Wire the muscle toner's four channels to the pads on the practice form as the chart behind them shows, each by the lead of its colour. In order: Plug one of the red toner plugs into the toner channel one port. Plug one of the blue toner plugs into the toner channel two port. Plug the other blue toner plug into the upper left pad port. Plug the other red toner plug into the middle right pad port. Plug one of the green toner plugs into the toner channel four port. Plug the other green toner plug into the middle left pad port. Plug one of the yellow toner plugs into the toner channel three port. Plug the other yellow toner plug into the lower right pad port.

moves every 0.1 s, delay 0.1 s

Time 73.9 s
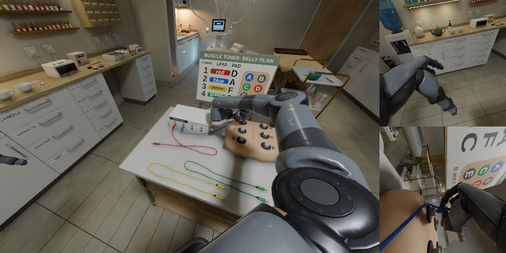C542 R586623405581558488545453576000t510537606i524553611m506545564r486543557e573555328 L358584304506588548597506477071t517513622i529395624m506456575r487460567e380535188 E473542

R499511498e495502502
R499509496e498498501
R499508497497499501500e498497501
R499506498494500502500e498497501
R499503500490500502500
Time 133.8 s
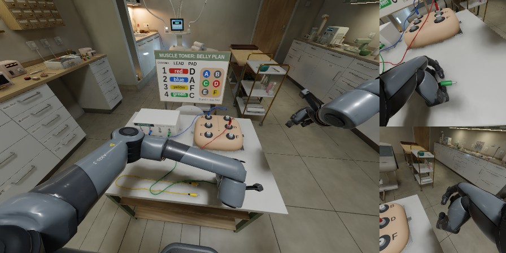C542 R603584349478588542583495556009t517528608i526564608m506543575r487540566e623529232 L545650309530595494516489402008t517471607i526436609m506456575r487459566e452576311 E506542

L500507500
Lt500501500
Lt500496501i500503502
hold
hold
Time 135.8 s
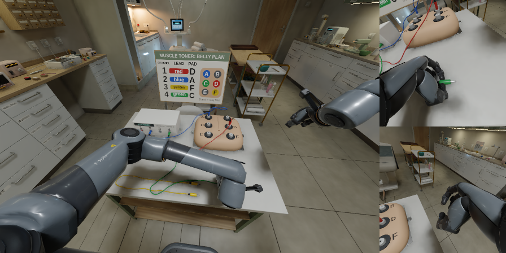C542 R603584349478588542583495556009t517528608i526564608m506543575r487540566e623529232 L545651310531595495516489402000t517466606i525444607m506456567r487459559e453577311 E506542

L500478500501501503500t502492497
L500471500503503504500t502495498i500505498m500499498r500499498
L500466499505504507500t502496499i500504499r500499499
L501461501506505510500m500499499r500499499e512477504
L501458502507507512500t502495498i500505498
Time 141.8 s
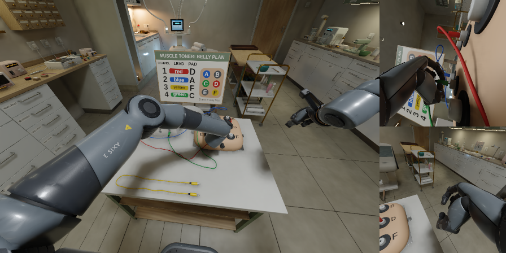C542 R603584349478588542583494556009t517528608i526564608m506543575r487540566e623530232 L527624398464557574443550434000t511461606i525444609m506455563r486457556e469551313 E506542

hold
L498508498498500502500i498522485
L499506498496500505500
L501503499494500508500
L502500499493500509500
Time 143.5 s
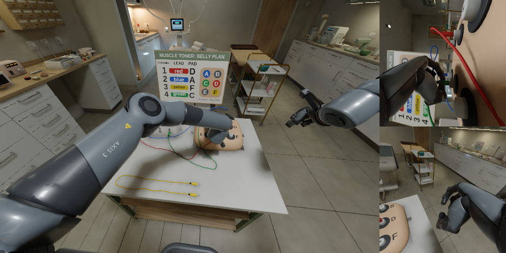C542 R603584349478588542583495556009t517528608i526564608m506543575r487540566e623529232 L527624397457559568438535430000t515465608i525442609m506456569r487459561e470549311 E506542

Lt501504499i500497500m500500503r500500502
Lt500500499r500500501
L500500500m500500501
hold
hold
L502496496499499499500
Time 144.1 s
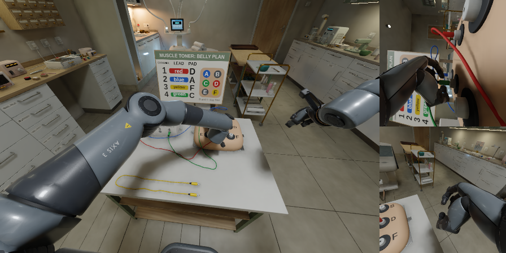C542 R603584349478588542583495556009t517528608i526564608m506543575r487540566e623529232 L527624397457559568438535430009t518472607i526436609m506456575r487460566e470549312 E506542

L505491490498498498500t500501500
L505481481496496495500t499500500
L502475472494494491500
L494475466493493488500
L486482462491492487500
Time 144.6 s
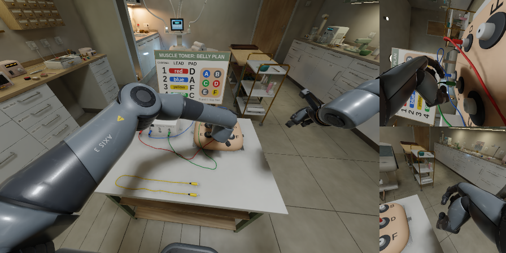C542 R603584349477588542583495556009t517528608i526564608m506543575r487540566e623529232 L529617389458566563444536425009t517472607i526436609m506456575r487460566e467542312 E506542

L481489459490491487500t501500500
L480495457491490486500
L481499456491490486500
L480500455490491486500
L480500455490491486500
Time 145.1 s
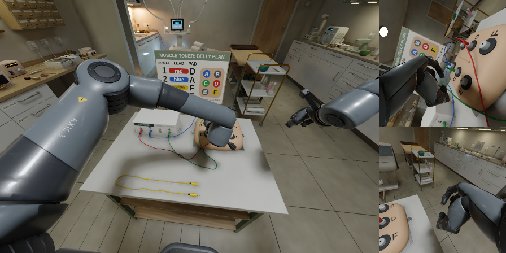C542 R603584349477588542583495556009t517528608i526564608m506543575r487540566e623529232 L521612366469584545466534413009t518472607i526436609m506456575r487460566e453531313 E506542

L479500456490490487500e470498499
L479501456491490487500
L479502455491491487500
L480502456490491486500
L480504457490491486500
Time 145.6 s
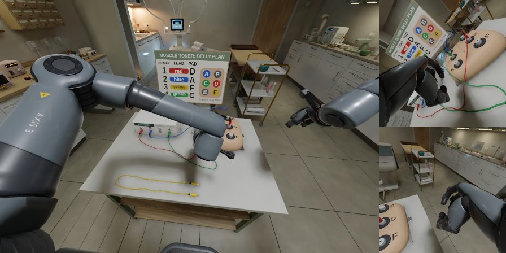C542 R603584349477588542583495556009t517528608i526564608m506543575r487540566e623529232 L510613342486595526488525404009t518472607i526436609m506456575r487460566e436529312 E506542

L481509461491491487500
L483514466491491487500
L486522471490491486500
L489529476490491486500
L491536481491491487500
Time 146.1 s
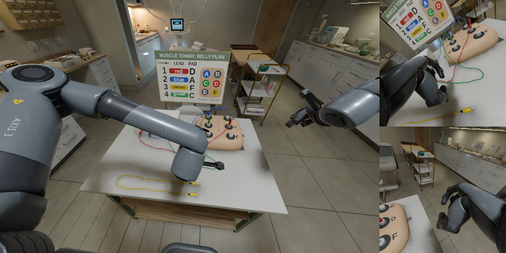C542 R603584349477588542583495556009t517528608i526564608m506543575r487540566e623529232 L502619322508599509509508401009t518472607i526436609m506456575r487460566e422534310 E506542

L493541485491492487500
L495541488493493489500
L495537492495494491500
L497528495497497495500
L499519498498499498500
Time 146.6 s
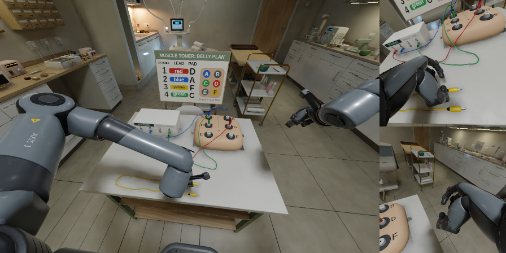C542 R603584349478588542583495556009t517528608i526564608m506543575r487540566e623529232 L499639313529596498523491403009t518472607i526436609m506456575r487460566e416549309 E506542

L501508499
L500503500
hold
hold
hold
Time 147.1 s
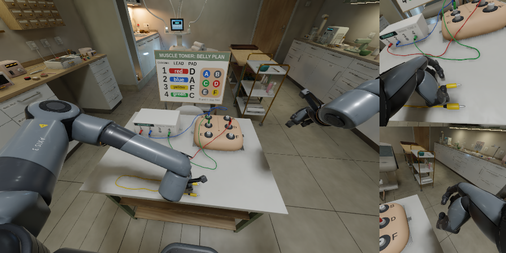C542 R603584349478588542583495556009t517528608i526564608m506543575r487540566e623529232 L499644313531595496523489403009t518472607i526436609m506456575r487460566e416552309 E506542

L502503499
L504507499
L505511499
L506512499500499500500
L504512499
L502510499
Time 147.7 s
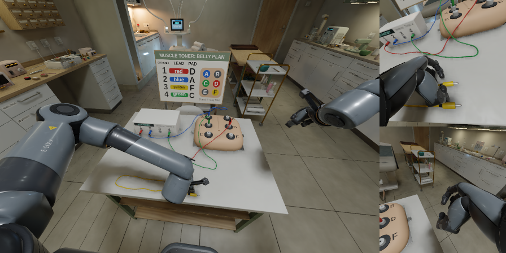C542 R603584349478588542583495556009t517528608i526564608m506543575r487540566e623529232 L501648313531595496524489404009t518472607i526436609m506456575r487460566e419556310 E506542

L501508500
L500507499i500500501
hold
Lt500496501i500503502
hold
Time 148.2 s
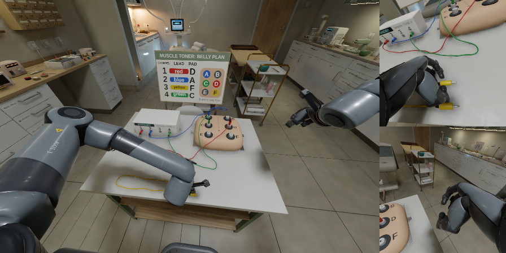C542 R603584349478588542583495556009t517528608i526564608m506543575r487540566e623529232 L502651313531595498524490404009t518472607i525437607m506456575r487460566e420558311 E506542

hold
Lt499497500i500503501
Li500503501
Lt499501500i500503501
Lt499504501i499503502
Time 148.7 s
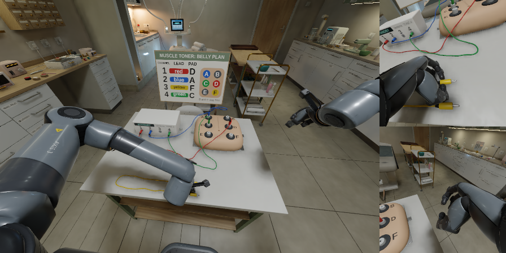C542 R603584349478588542583495556009t517528608i526564608m506543575r487540566e623529232 L502651313531595498524490404002t518468607i525441607m506456575r487460566e420558311 E506542

L500506498t499500500i500499501
Lt500496499i500501500m500500498r500500498
Lt501493498i500503499m500500497r500500497
Li500504499
Lt500494499i499505499m500500497r500500497
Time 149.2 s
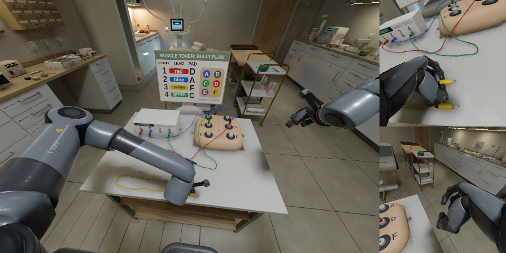C542 R603584349478588542583495556009t517528608i526564608m506543575r487540566e623529232 L502651313531595498524490404001t518467606i525443606m506456573r487460565e420558311 E506542

Lm500500497r500500497
Lm500500497
Lm500500497r500500497
L500502498t501493498i500507498m500500497
L500496498t501492498m500500497r500499497
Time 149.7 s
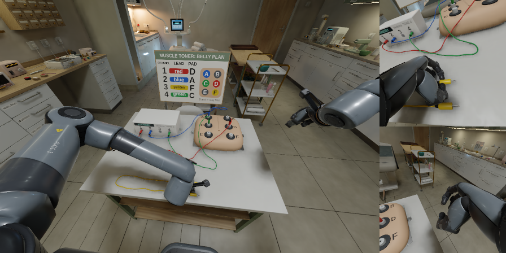C542 R603584349478588542583495556009t517528608i526564608m506543575r487540566e623529232 L502651313531595497524489404000t518466606i525443607m506456568r487460560e420558311 E506542

L500487498499499499500t501491497i499508497m500500497
L500478499500497499500t501492497m500500497r500499498
L499471500500494498500t501496498i500505498r500499498
L500466500499491497500t501497499i499504499m500499498r500499499
L500462500499488496500t502496499i500504498r500498499
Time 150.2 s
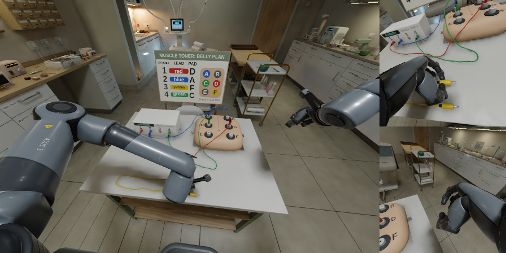C542 R603584349478588542583495556009t517528608i526564608m506543575r487540566e623529232 L502641312533594498530488405000t517465607i525443608m506456564r487458557e418554310 E506542

L499458500499485496500t502494498i500505497r500499500
L497458502498483495500t502493497i500506496
L493462506498483495500t501492496i499507496
L488469513499483495500t502491496i500508496
L483477520499482495500t502490496i499509495
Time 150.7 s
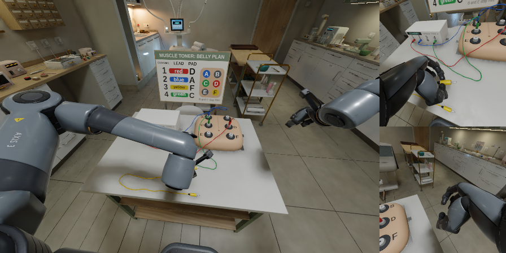C542 R603584349477588542583495556009t517528608i526564608m506543575r487540566e623529232 L500619315540591507555482418000t517465607i525444608m506455563r486457556e414545308 E506542

L477486526498482495500
L471493533498483495500t502493497i499507496e474492482
L468497537499483494500t502496499i500505498
L466499538499483494500
L465500539499483495500
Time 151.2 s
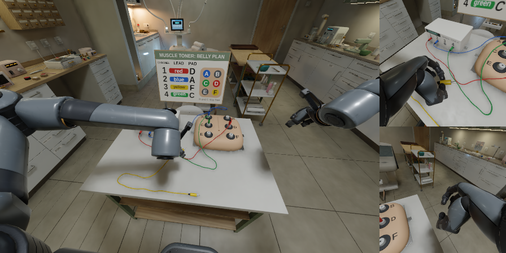C542 R603584349478588542583495556009t517528608i526564608m506543575r487540566e623529232 L486613331545587519576473441000t517465607i525444609m506455563r486457556e402541300 E506542

L466500539499483495500t501495498
L466500540499482495500
L466501539498482495500
L466501538498483495500t502493497i500506496
L467501538499482495500i499507496
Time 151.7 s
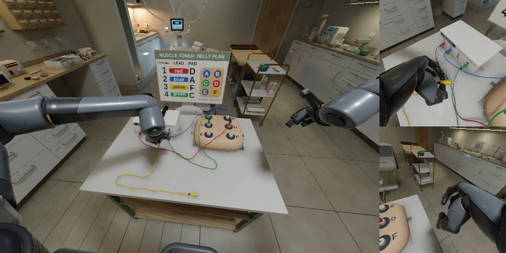C542 R603584349478588542583495556009t517528608i526564608m506543575r487540566e623529232 L468613353545584531588464469000t517466608i525444609m506455563r486457556e394541293 E506542

L470505534499482495500t502491496i499508495
L475511530499483495500i499509495
L481520523499483495500t502489495i499510494
L487528516499482495500
L492536509499482495500e510514511
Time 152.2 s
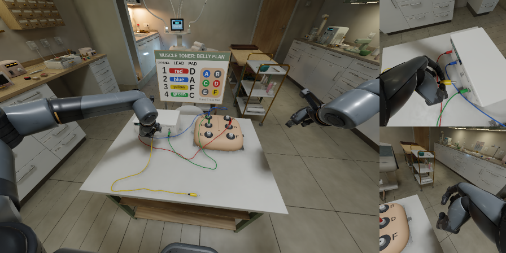C542 R603584349478588542583495556009t517528608i526564608m506543575r487540566e623529232 L454620369541580543589455499000t517465607i525444609m506455563r486457556e394545294 E506542

L497542505500483495500
L501543505500485495500
L502540508499488496500
L501530510499492498500
L501519511500496499500
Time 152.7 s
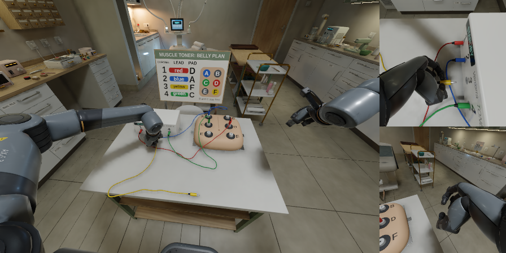C542 R603583349478588542583495556009t517528608i526564608m506543575r487540566e623529232 L453640374535578552582448523000t517465607i525444609m506455563r486457556e400555300 E506542

L501510508
Lt502493497i500507497
Lt501495498i499505498
hold
hold
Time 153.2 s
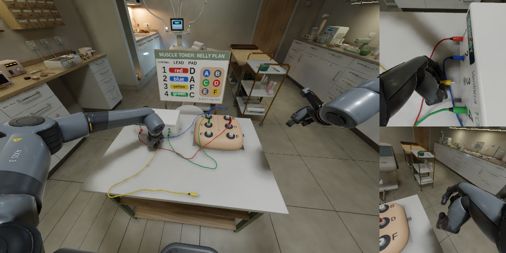C542 R603583349478588542583495556009t517528608i526564608m506543575r487540566e623529232 L454644377534578552581448525000t516465608i525444609m506455563r486457556e403558302 E506542

hold
L500498504
L499497509
L499497510
L499497509
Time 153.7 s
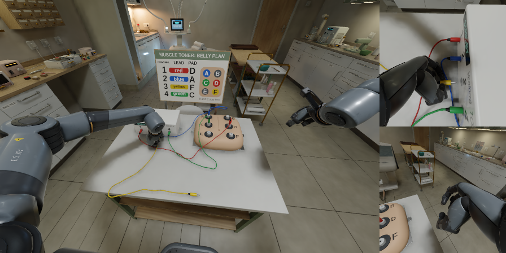C542 R603583349478588542583495556009t517528608i526564608m506543575r487540566e623529232 L453643379534578552581448525000t516465608i525444609m506455563r486457556e404558302 E506542

L500498508
L501499506
L500497503
L499495501
L498494501
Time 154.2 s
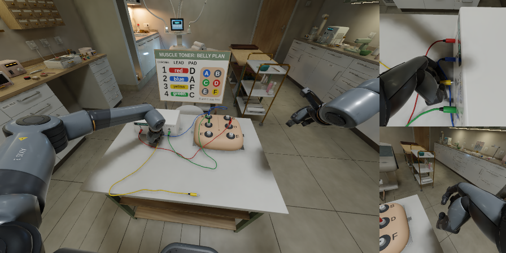C542 R603583349478588542583495556009t517528608i526564608m506543575r487540566e623529232 L453642382534578552581448525000t516465608i525444609m506455563r486457556e405559303 E506542

L498494501t502494497i499506497
L498495501t502492497i499508496
Lt502491496i499509495
Lt503490495i499510494
Lt503489495i499511494
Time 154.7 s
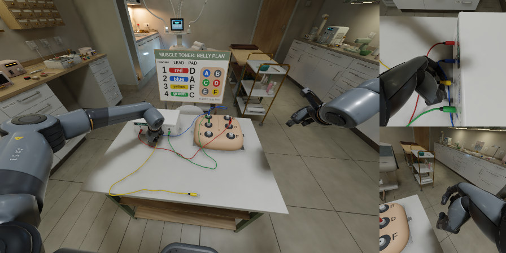C542 R603583349478588542583495556009t517528608i526564608m506543575r487540566e623529232 L453640382534578552581447525000t515465608i525444609m506455563r486457556e405558303 E506542

Lt503488494i499511493
hold
Li499512493
hold
Lt504486493i499514492
L501499502499498500500t505480488i498520486m500500501
